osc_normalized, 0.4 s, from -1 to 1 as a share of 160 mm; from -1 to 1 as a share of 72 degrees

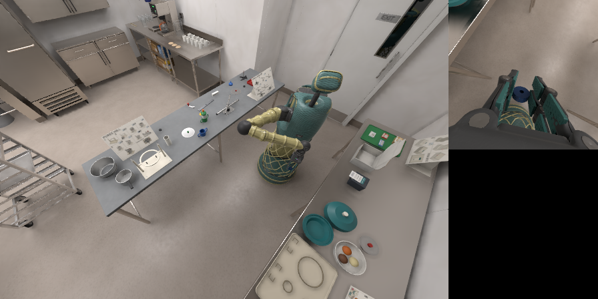R 558 -38 994, 41 -11 -91, -26 -97 0, 31. Base. Camera 1302 -358 2145, -54 -20 -82, -32 95 -2

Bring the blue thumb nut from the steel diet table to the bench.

[0.000, 0.000, 0.000, 0.000, 0.000, 0.000, 0.65, 0.217, -0.022, -0.166]
